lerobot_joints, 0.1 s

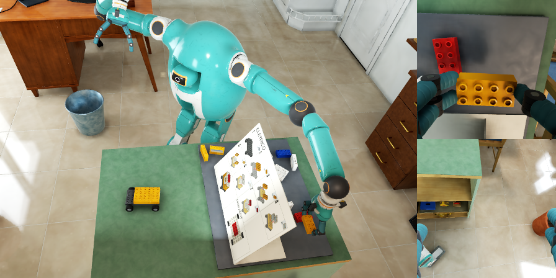R joints 45 84 32 141 -68 101 -69, 304 -259 1194, 57 29 -77, 68 -69 25, 126, tips 0 -75 146, 12 74 147, -12 74 147. L joints 53 97 -62 37 -66 84 2, 313 780 950, 1 0 -100, 68 73 0, 57, tips 0 37 145, 12 -37 147, -12 -37 147. Torso joints 468. Base. Camera 993 765 1964, -54 -38 -75, -64 77 8
{"right_j1.pos": 44.8, "right_j2.pos": 83.7, "right_j3.pos": 32.2, "right_j4.pos": 141.0, "right_j5.pos": -68.4, "right_j6.pos": 101.2, "right_j7.pos": -69.2, "right_grip.pos": 100, "right_thumb_x.pos": 0.0, "right_thumb_y.pos": -74.9, "right_thumb_z.pos": 145.6, "right_index_x.pos": 11.5, "right_index_y.pos": 73.6, "right_index_z.pos": 146.7, "right_middle_x.pos": -11.5, "right_middle_y.pos": 73.6, "right_middle_z.pos": 146.7, "left_j1.pos": 53.4, "left_j2.pos": 96.8, "left_j3.pos": -61.9, "left_j4.pos": 37.5, "left_j5.pos": -66.3, "left_j6.pos": 83.6, "left_j7.pos": 1.7, "left_grip.pos": 45, "left_thumb_x.pos": 0.0, "left_thumb_y.pos": 37.0, "left_thumb_z.pos": 144.9, "left_index_x.pos": 11.5, "left_index_y.pos": -37.4, "left_index_z.pos": 146.6, "left_middle_x.pos": -11.5, "left_middle_y.pos": -37.3, "left_middle_z.pos": 146.7, "t1.pos": 467.9, "forward.pos": 0.0, "left.pos": 0.0, "turn_left.pos": 0.0}

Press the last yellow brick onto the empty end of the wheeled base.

{"right_j1.pos": 44.9, "right_j2.pos": 83.7, "right_j3.pos": 32.0, "right_j4.pos": 140.9, "right_j5.pos": -68.4, "right_j6.pos": 101.1, "right_j7.pos": -69.3, "right_grip.pos": 100, "right_thumb_x.pos": 0.0, "right_thumb_y.pos": -74.9, "right_thumb_z.pos": 145.6, "right_index_x.pos": 11.5, "right_index_y.pos": 73.6, "right_index_z.pos": 146.8, "right_middle_x.pos": -11.5, "right_middle_y.pos": 73.6, "right_middle_z.pos": 146.8, "left_j1.pos": 53.6, "left_j2.pos": 96.6, "left_j3.pos": -61.9, "left_j4.pos": 37.2, "left_j5.pos": -66.5, "left_j6.pos": 83.7, "left_j7.pos": 1.7, "left_grip.pos": 34, "left_thumb_x.pos": 0.0, "left_thumb_y.pos": 8.0, "left_thumb_z.pos": 136.8, "left_index_x.pos": 11.5, "left_index_y.pos": -12.6, "left_index_z.pos": 141.6, "left_middle_x.pos": -11.5, "left_middle_y.pos": -12.5, "left_middle_z.pos": 140.8, "t1.pos": 467.9, "forward.pos": 24.6, "left.pos": -26.6, "turn_left.pos": 3.5}
